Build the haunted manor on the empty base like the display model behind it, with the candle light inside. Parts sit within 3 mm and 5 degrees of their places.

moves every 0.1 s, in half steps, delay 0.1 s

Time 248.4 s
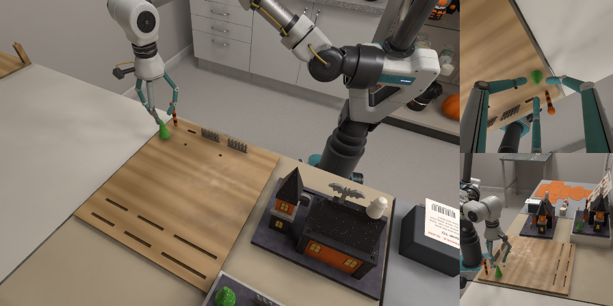C547 R446635417500600500497500600044t500472699i525514699m475514699e505556487

R502574501t500505500i496498500m504498500
R504564501
R504542501t500501500i500500501m499500500
Rt500504499i495497499m505497499
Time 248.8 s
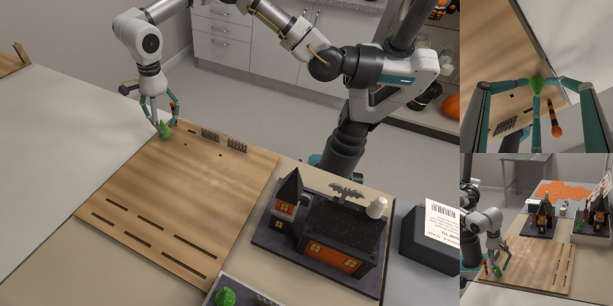C547 R446648417500600500497500600036t500476699i522513699m479513699e502560488

Rt500501500i498499500m501499500
R502498501t500503500i496497499m503498500
Rt500507499i492495498m507496498
Rt500504500i497498500m503498500
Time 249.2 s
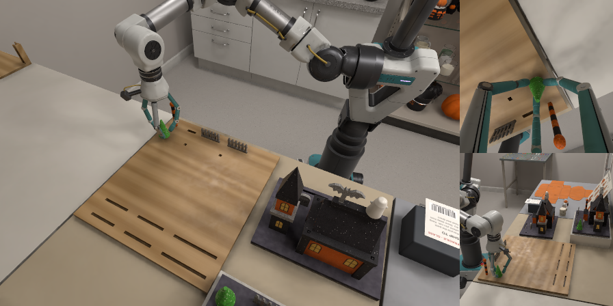C547 R446650417500600500497500600031t500478699i519511699m481511699e502561488

Rt500503501i498499501m502499501
Rt500501500i497499500m502499500
Rt500506498i491495497m508495497
Rt500509496i487492495m513492495
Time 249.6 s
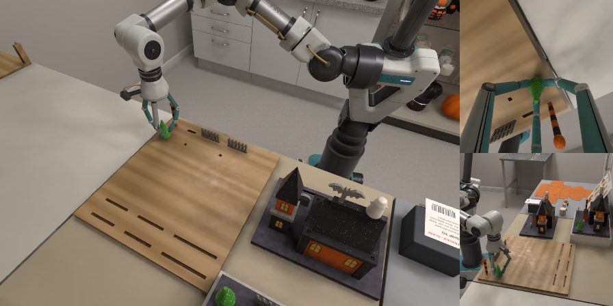C547 R446650417500600500497500600025t500482700i516509699m483510699e502561488

hold
hold
Rm511493496
Rt500507498
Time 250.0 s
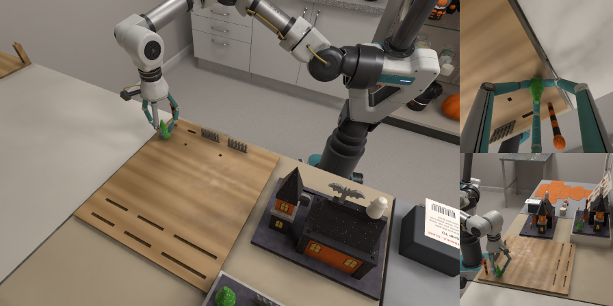C547 R446650417500600500497500600022t500483698i515509699m484509699e502561488

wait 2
R502482501
R502468501
R504450501
R505440497
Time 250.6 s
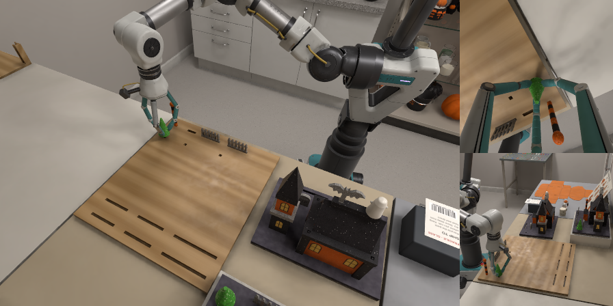C547 R446648417500600500497500600022t500483698i515509699m484509699e502560488

R510436473
R517436446
R530436414
R537436395e486476421
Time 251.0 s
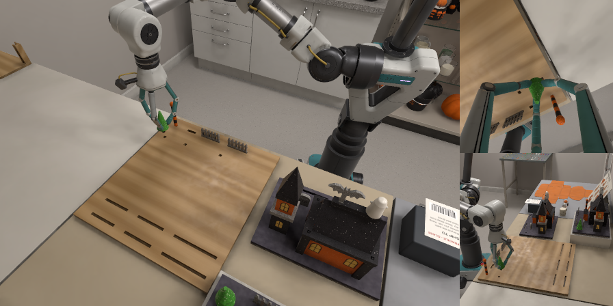C547 R447638412500600500497500600022t500483698i515508699m484509699e503557485

R545434387
R553434385500498500500
R560432388
R565432392
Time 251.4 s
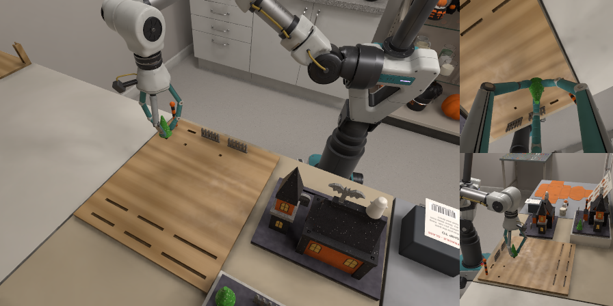C547 R455627393500600500497500600022t500483698i515508699m484509699e502552472

R573430399i488494495m512494496
R579430405
R589430411e519470435
R595430418498498499500e516478442
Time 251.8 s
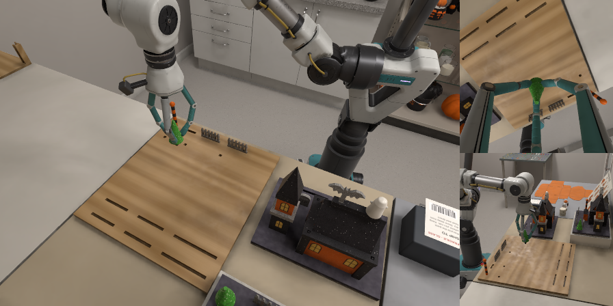C547 R466616376500600501496499600022t500483698i515509698m484509699e505545459

R603430426e510486452
R608432437e508492459
R617438447e504498466
R623446458e508494473
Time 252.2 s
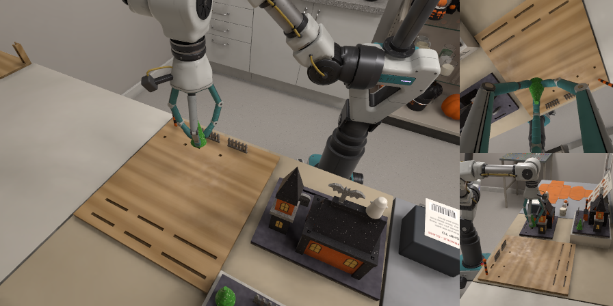C547 R483605364500600500495500600022t500483698i515509698m484509699e509540451

R633458470500498500500e503498481
R638472481e507492486
R640492491e500500492
R638512500e495506495
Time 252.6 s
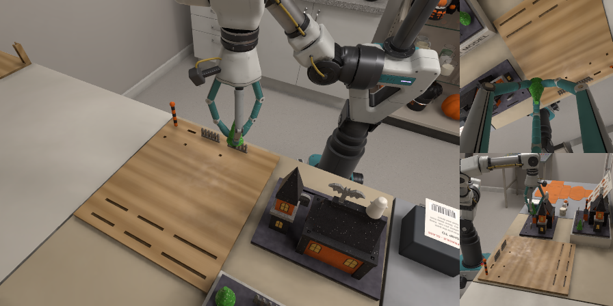C547 R505599359499600500495500600022t500483698i515509698m484509699e511539448

R632538507
R621562512e481520499
R605586516e469530493
R587604517500498498500e466534490
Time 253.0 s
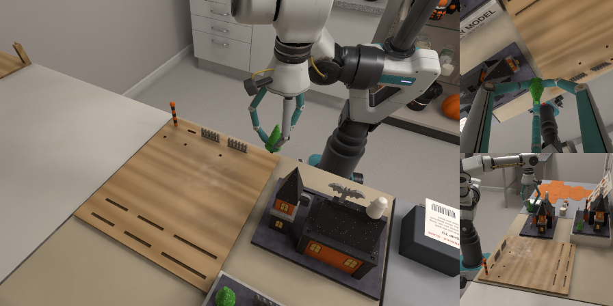C547 R526606360499600500495500600022t500483698i515509698m484509699e511538448

R566618514e469534485
R551626512
R535630509t500506499m513495496
R522626507
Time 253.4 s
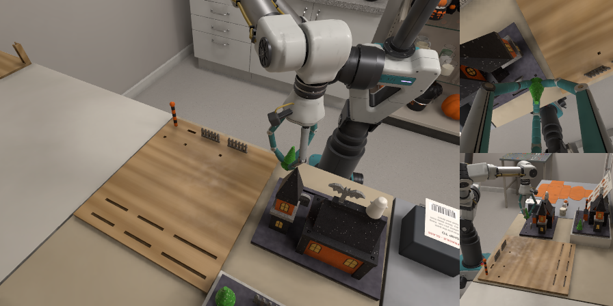C547 R537626362499600500494500600022t500483698i515509698m484509699e507543446

R514606507
R507580504
R505548503
hold
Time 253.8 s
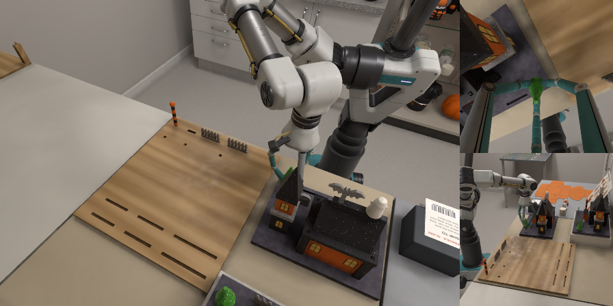C547 R539643362500600500494500600022t500483699i515508698m485509699e504547442

hold
hold
hold
R502500501
R500504502498500499500
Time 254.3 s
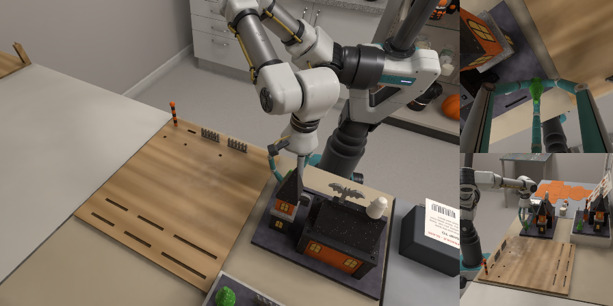C547 R539645362500600500494500600022t500483699i515508698m485509699e503548441

R500508502
R499510502498500499500
R500512502
R502512501m512494496
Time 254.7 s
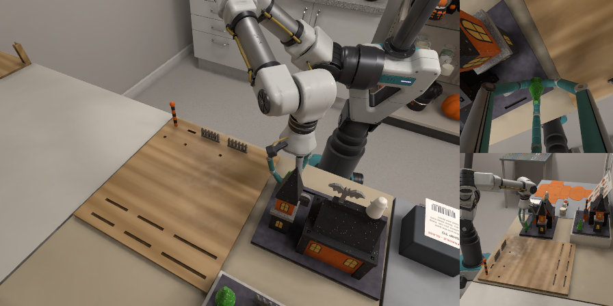C547 R539647362501600499494501600022t500483699i515508698m485509699e503549442

R502512501
R502512501
R502512501
R502508501
